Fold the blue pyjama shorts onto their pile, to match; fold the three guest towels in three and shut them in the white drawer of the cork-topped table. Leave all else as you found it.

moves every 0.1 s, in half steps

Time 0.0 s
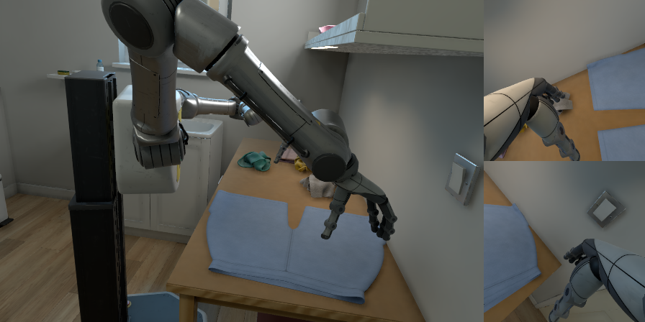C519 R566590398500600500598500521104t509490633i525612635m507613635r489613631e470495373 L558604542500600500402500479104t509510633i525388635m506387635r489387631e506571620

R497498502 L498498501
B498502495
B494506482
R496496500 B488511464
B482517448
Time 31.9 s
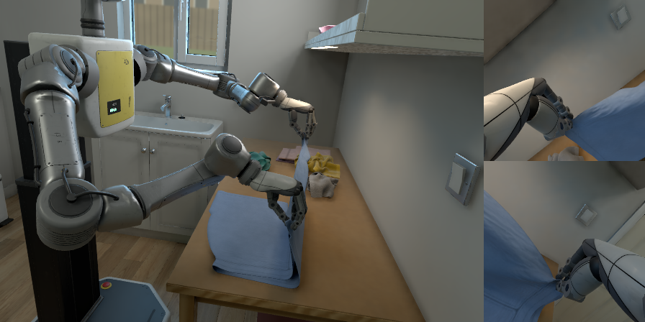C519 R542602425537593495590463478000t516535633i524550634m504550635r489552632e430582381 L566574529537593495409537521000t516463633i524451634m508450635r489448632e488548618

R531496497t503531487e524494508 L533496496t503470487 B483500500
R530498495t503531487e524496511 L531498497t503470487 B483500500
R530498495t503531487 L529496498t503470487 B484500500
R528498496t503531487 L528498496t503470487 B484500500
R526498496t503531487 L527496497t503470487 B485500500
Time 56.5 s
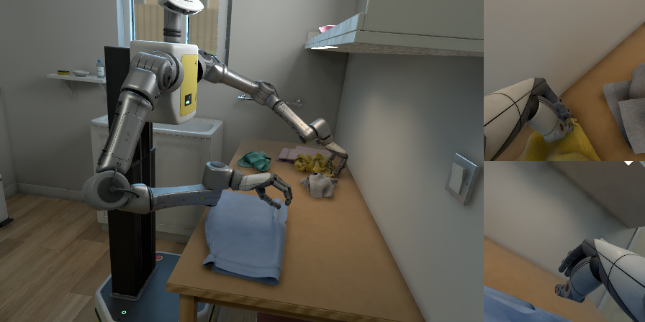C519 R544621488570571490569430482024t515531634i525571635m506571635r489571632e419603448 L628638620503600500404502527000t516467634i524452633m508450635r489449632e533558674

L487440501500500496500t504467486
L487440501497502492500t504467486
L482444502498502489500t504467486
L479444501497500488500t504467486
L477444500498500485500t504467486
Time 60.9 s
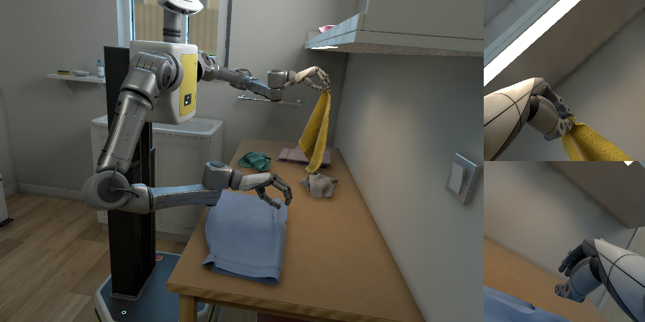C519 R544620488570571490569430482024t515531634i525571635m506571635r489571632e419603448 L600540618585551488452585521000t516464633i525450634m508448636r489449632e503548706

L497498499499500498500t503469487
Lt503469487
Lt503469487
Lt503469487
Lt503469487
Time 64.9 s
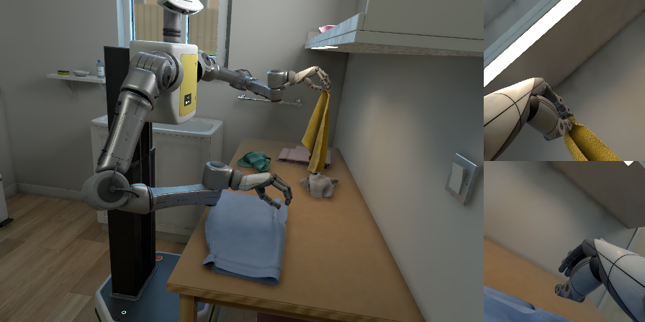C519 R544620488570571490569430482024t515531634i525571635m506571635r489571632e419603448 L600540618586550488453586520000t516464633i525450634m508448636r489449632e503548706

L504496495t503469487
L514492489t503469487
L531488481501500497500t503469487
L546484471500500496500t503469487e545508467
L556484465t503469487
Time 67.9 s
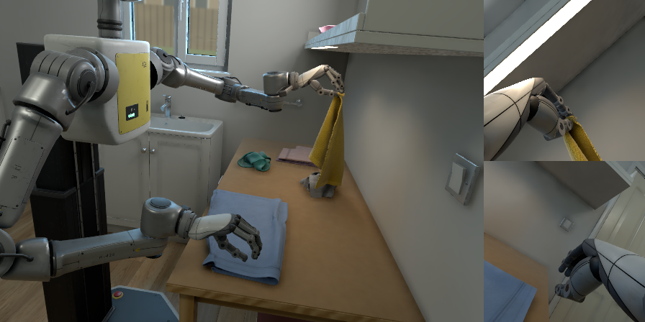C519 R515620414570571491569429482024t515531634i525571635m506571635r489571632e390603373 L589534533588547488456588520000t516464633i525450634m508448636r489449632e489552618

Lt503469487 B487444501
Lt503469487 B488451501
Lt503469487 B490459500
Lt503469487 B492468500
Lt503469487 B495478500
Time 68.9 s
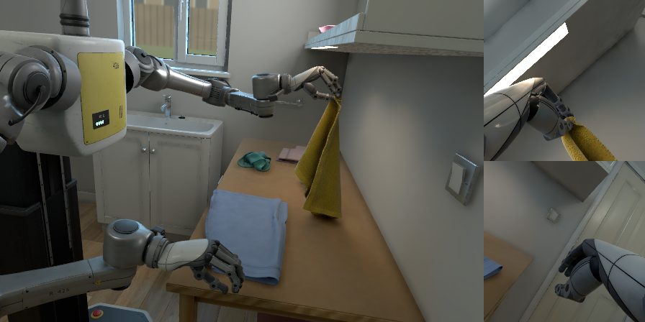C519 R505620389570571491569430482024t515531634i525571635m506571635r489571632e380603347 L579535508588547488456588520000t516464633i525450634m508448636r489449632e479552593

Lt503469487
Lt503469487
Lt503469487
Lt503469487
Lt503469487
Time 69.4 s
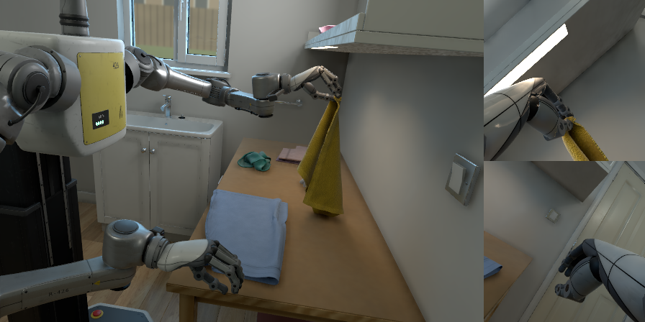C519 R505620388570571491569430482024t515531634i525571635m506571635r489571632e380603347 L579534508588547488456588520000t516464633i525450634m508448636r489449632e479552593

Lt503469487
Lt503469487
Lt503469487
L498498497t503469487
L503498482502502499500t503469487
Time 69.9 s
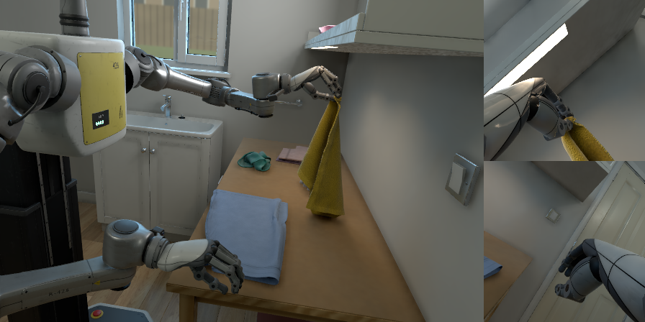C519 R505620388570571491569430482024t515531634i525571635m506571635r489571632e380603347 L579534508588547488456588520000t516464633i525450634m508448636r489449632e479552593

L509498461504502500500t503469487
L516496438509504499500t503469487
L517498418511506498500t503469487e551498442
L518496408512506497500t503469487e554496435
L515496408511506498500t503469487e552496432
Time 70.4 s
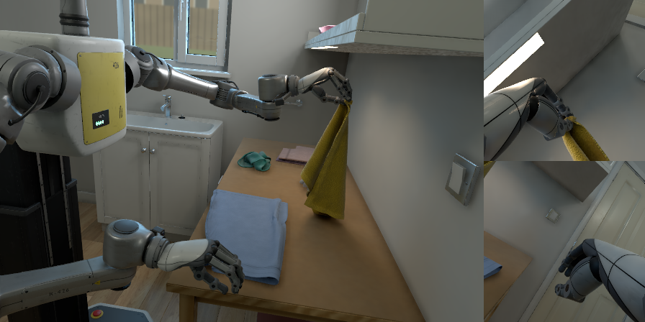C519 R505620388570571491569430482024t515531634i525571635m506571635r489571632e380603348 L583534492588547488458586528000t516464633i525450634m508448636r489449632e489553581

L512498410512508500500t503469487e547496433
L509498409512508500500t503469487e543494433
L505498410511506498500t503469487e540492432
L500496410511506498500t503469487
L498498409509506499500t503469487
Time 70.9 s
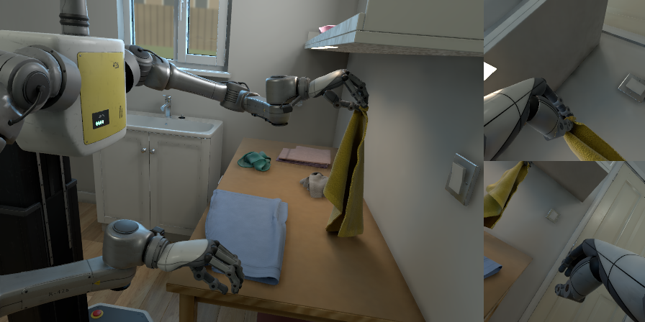C519 R505620388570571491569429482024t515531634i525571635m506571635r489571632e380602348 L586535468587547488460583538000t516464633i525450634m507448636r489449632e500551564

L496498411508506502500t503469487
L493498410508504502500t503469487e528492428
L493500410507504500500t503469487e527486426
L491500411506504501500t503469487e523488424
L491500414506504501500t503469487e519490425
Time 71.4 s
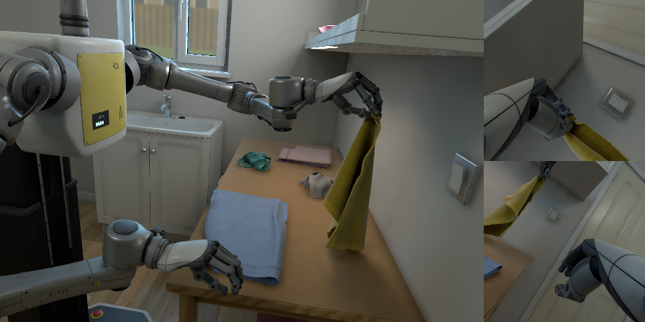C519 R505621388570571491569430482024t515531634i525571635m506571635r489571632e380603347 L586535445587549488461580545000t516464633i525450634m507448636r489449632e507549545

L490500428506504501500t503469487
L490502447t503469487
L494498475t503469487
Lt503469487
Lt503469487
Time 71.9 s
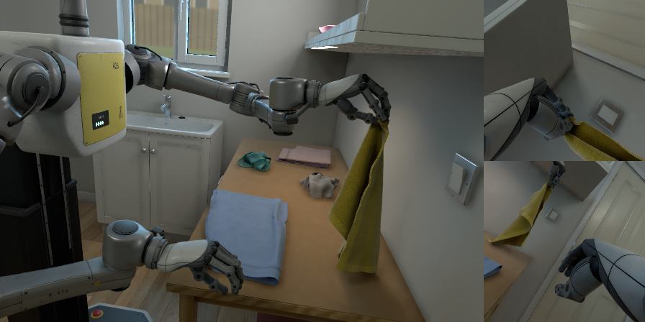C519 R505621388570571491569430482024t515531634i525571635m506571635r489571632e380603347 L584536433586550488461579548000t516464633i525450634m507448636r489449632e509548535

L496498505t503469487
L497498502t503469487
Lt503469487
Lt503469487
Lt503469487
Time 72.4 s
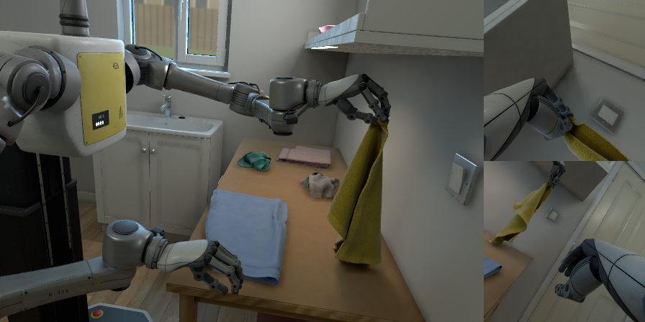C519 R505620388570571491569430482024t515531634i525571635m506571635r489571632e380603347 L584536433586550488461579548000t516464633i525450634m507448636r489449632e509548535

Lt503469487
Lt503469487
Lt503469487
Lt503469487
Lt503469487
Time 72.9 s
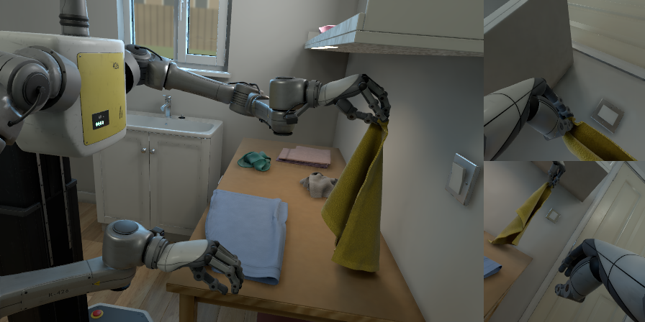C519 R505620388570571491569430482024t515531634i525571635m506571635r489571632e380603347 L584536433586550488461579548000t516464633i525450634m507448636r489449632e509548535

Lt503469487
Lt503469487
Lt503469487
Lt503469487
Lt503469487
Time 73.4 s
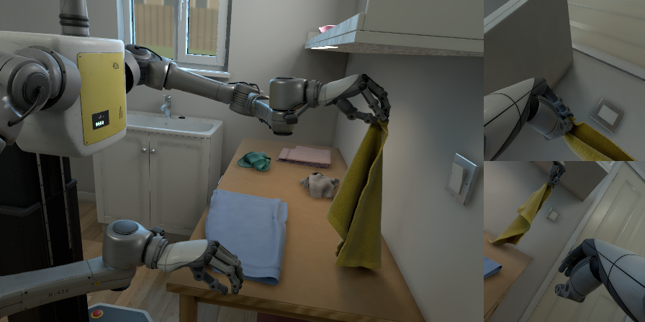C519 R505620388570571491569430482024t515531634i525571635m506571635r489571632e380603347 L584536433586550488461579548000t516464633i525450634m507448636r489449632e509548535

Lt503469487
Lt503469487
L498498504501500502500t503469487
Lt503469487
Lt503469487
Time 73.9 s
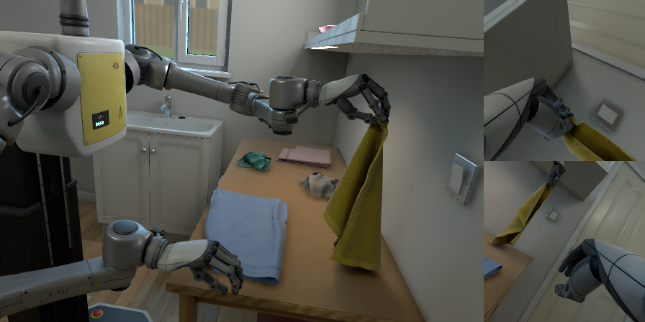C519 R505620388570571491569430482024t515531634i525571635m506571635r489571632e380603347 L584536433586550488461578548000t516464633i525450634m507448636r489449632e509548535

Lt503469487
Lt503469487
Lt503469487
Lt503469487
Lt503469487
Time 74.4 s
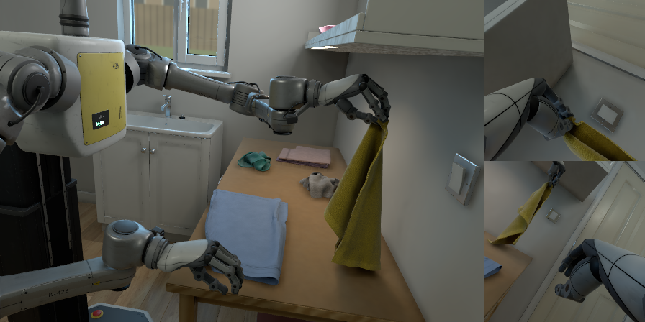C519 R505620388570571491569430482024t515531634i525571635m506571635r489571632e380603347 L584536433586550488461578548000t516464633i525450634m507448636r489449632e509548535

Lt503469487
Lt503469487
Lt503469487
Lt503469487
Lt503469487
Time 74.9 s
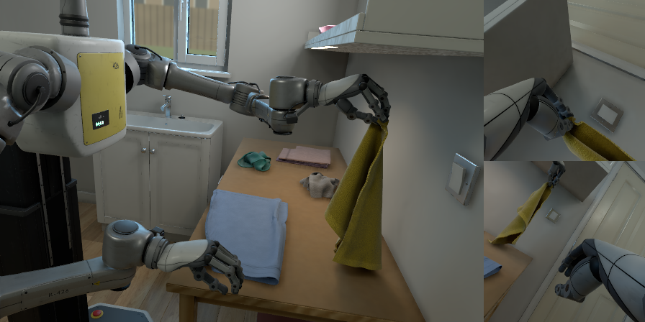C519 R505620388570571491569430482024t515531634i525571635m506571635r489571632e380603347 L584536433586550488461578548000t516464633i525450634m507448636r489449632e509548535

Lt503469487
L497500507t503469487
L501510521499500503500t503469487
L507524538499500506500t503469487
L511540559498498508500t503469487e490514544
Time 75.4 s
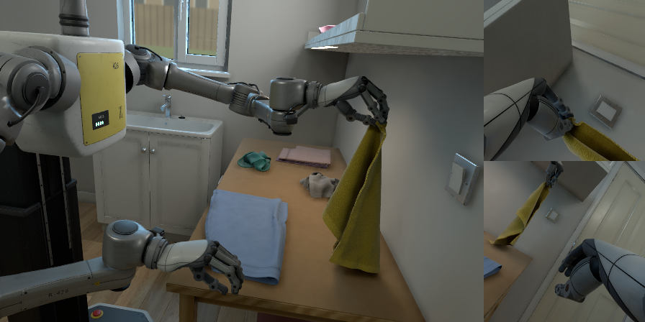C519 R505621388570571491569430482024t515531634i525571635m506571635r489571632e380603347 L585538436585552488459578548000t516464633i525450634m507448636r489449632e508549538

L514550571499498510500t503469487
L516554578499498513500t503469487
L515554576499498513500t503469487
L513556574499498513500t503469487e479518553
L516558575500498514500t503469487e479512553
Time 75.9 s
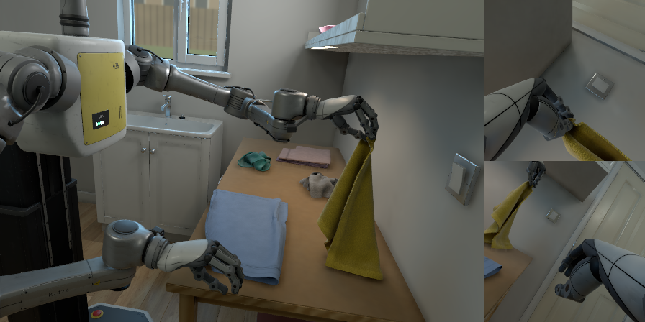C519 R505620388570571491569430482024t515531634i525571635m506571635r489571632e380603347 L589553454579560489450574546000t516464633i525450634m507448636r489449632e504554553

L516558575500496514500t503469487e479512549
L515558573499496513500t503469487e477514545
L514558571499498513500t503469487m498511494e477514543
L517558572499498513500t503469487e476512541
L516560570500498514500t503469487e478510537
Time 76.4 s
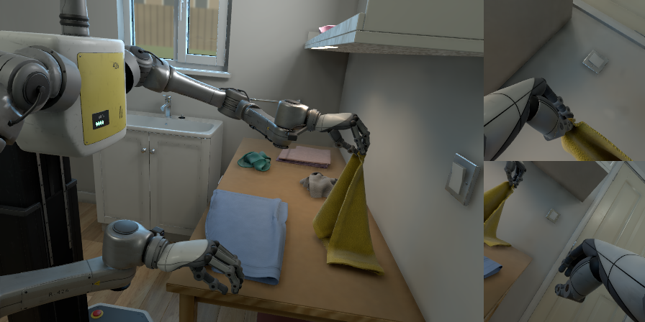C519 R505621388570571491569430482024t515531634i525571635m506571635r489571632e380603347 L593569473572569490441568544000t516465634i525450634m507448636r489449632e498558565

L516560570500496514500t503469487e479506534
L516560570501496516500t503469487
L515560569501496516500t503469487
L516560568501496516500t503469487
L516562568499496517500t503469487
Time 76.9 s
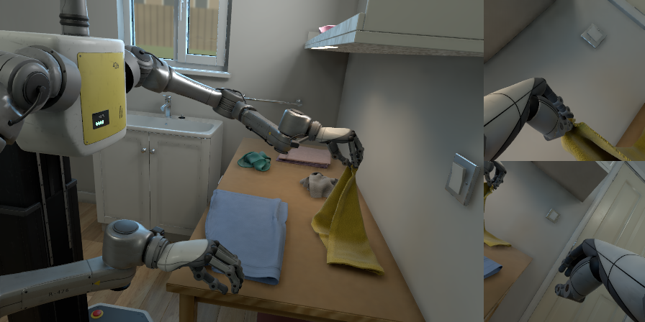C519 R505620388570571491569430482024t515531634i525571635m506571635r489571632e380603347 L598585490562578492431559542000t516465634i525450634m507448636r489449632e492559573

L516560568499496517500t503469487
L515562566502496518500t503469487e492492514
L515564566502496518500t503469487e496494509
L515564566501496516500t503469487e499496506
L514568564499496517500t503469487e499496503
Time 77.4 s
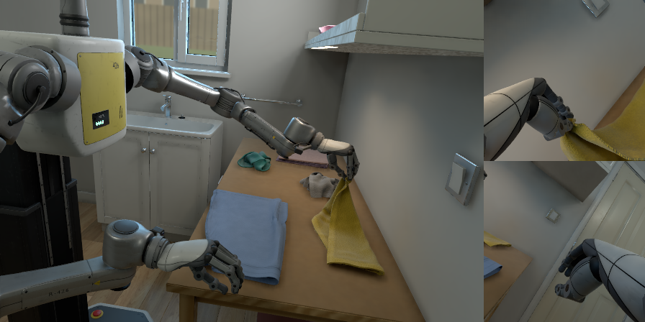C519 R505621388570571491569430482024t515531634i525571635m506571635r489571632e380603347 L602602507549587494421548540000t516465634i525450634m507448636r489449632e490559577

L514566564499496517500t503468487
L515566561502496518500t503468487
L513568558502496518500t504468487
L513568555503496520500t504468486
L512572556501496521500t504468486
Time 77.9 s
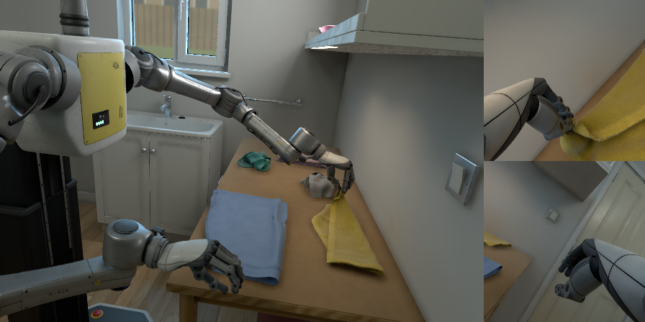C519 R505620388570571491569430482024t515531634i525571635m506571635r489571632e380603348 L605621523535594495414534537000t516465634i525450634m507448636r489449632e492557575

L512572556501494521500t504468486
L510568553503494520500t504468486
L508552540502496515500t504468486
L506534529502498511500t504468486
L501516513t504468486
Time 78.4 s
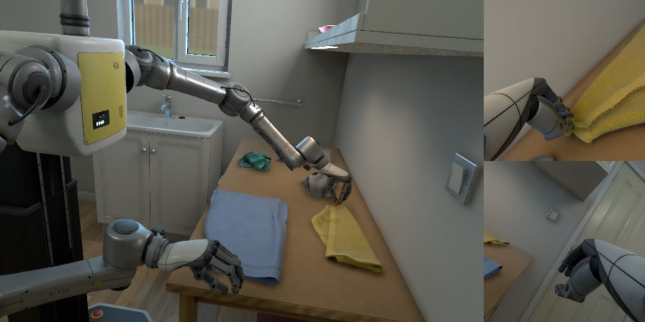C519 R505620388570571491569430482024t515531634i525571635m506571635r489571632e380603348 L608637535521598496408521535000t516465634i525450634m507448636r489449632e499553566

L498502504503498501500t504468486
Lt504468486
Lt504468486
Lt504468486
Lt503469487
Lt502474490i496511495m499505496r500495501
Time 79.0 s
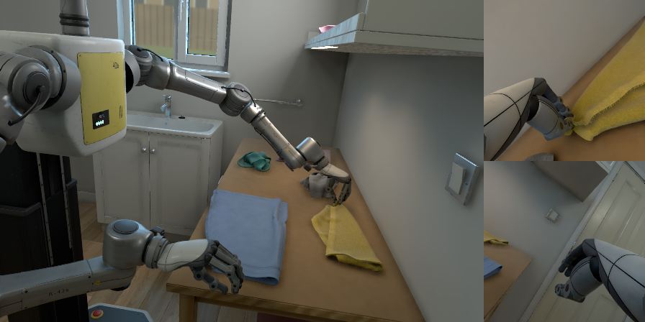C519 R505620388570571491569430482024t515531634i525571635m506571635r489571632e380603348 L608638535520598498408520534000t516465634i525450634m507448636r489449632e499553565

L496498500t499495498i500489502m500485501r499481502
Lt496518501i502467503m500467501r500462502
Lt496526501i502462501m499466500r500472499
L497498499t496525500i500467496r501487498
Lt498511499m499491498r500493498
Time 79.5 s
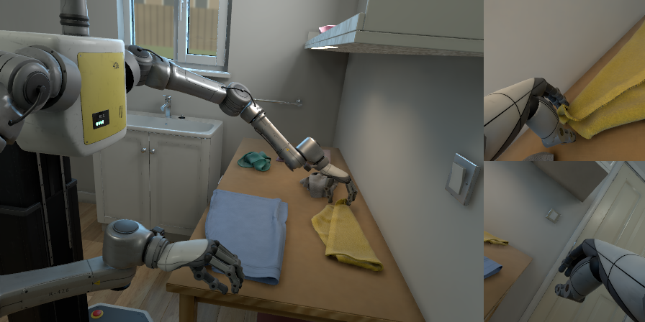C519 R505620388570571491569430482024t515531634i525571635m506571635r489571632e380603348 L608638535520598498408520534059t512487635i525412636m507412636r489414632e499553565

Li500496499m500497499r500494499
Li500502501
Lt500499500
hold
hold
L496496500
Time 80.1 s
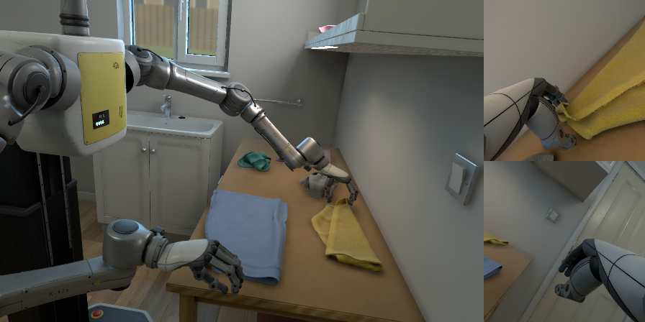C519 R505620388570571491569430482024t515531634i525571635m506571635r489571632e380603347 L608638535520598498408520534064t512489634i525409635m507409635r489408631e499553565

hold
L496496500
L496496500
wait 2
L497496499
hold
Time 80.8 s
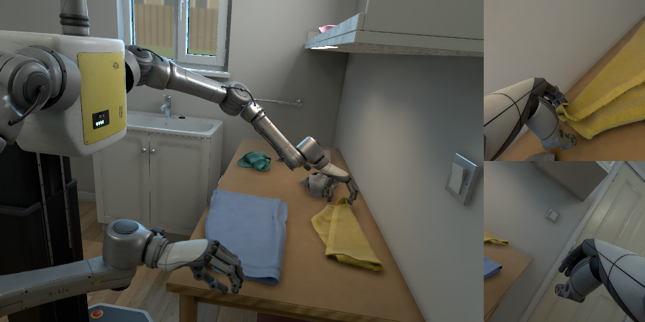C519 R505620388570571491569430482024t515531634i525571635m506571635r489571632e380603347 L608637536520598498408520534064t512489634i525409635m507409635r489408631e499553566

L496492500
L496476505
L495456510
L493434516
L490424514
